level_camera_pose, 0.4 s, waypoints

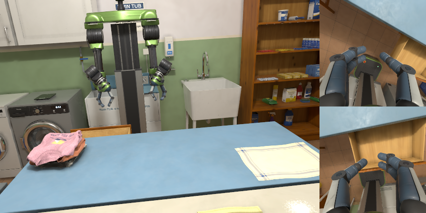R -389 436 1458, 2 97 -25, -100 2 -1, 24, tips 0 -21 145, 12 20 146, -12 20 146. L -33 425 1505, 2 97 -25, -91 -8 -41, 31, tips 0 25 145, 12 -23 146, -12 -23 147. Base. Camera 1458, -2 31 95, 100 6 0
R403609615502597475400502499024t500500500i500500500m500500500 L492606626502597475409492459031t500500500i500500500m500500500 B500500500

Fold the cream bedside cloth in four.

Lt500501500m500499500 B553554500
